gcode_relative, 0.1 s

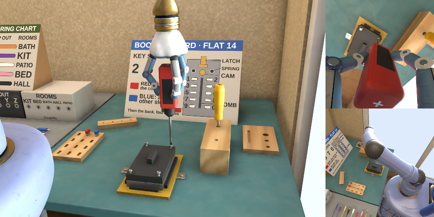R 456 -241 964, 0 -2 -100, 2 -100 2, 43, tips 0 -30 145, 27 15 146, -23 14 145. Base. Camera -249 -402 1197, 90 23 -36, 24 -97 -4

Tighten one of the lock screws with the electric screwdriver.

G91 G1 X0.0 Y0.0 Z0.0 A0.0 B0.0 C0.0 S27.8
